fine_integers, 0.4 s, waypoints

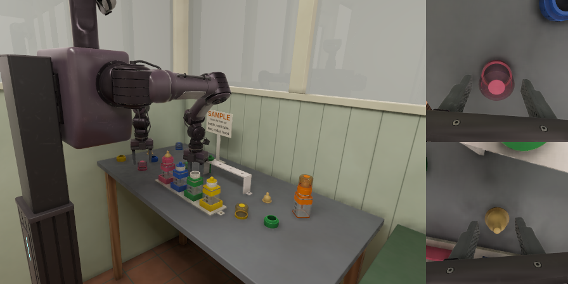R 499 -19 36, 0 -1 -100, 25 -97 1, 50. L 398 280 45, 0 0 -100, 89 -45 0, 68. Base. Camera -276 -826 518, 71 65 -27, 68 -73 4
49922,-1888,3599,31106,3998,12,4964,39848,27967,4467,-26749,-16418,-3,6793,0,0,0

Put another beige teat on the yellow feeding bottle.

49898,-1892,1949,31103,3989,110,2564,39765,28030,2835,-26747,-16420,27,3893,-2,0,-1
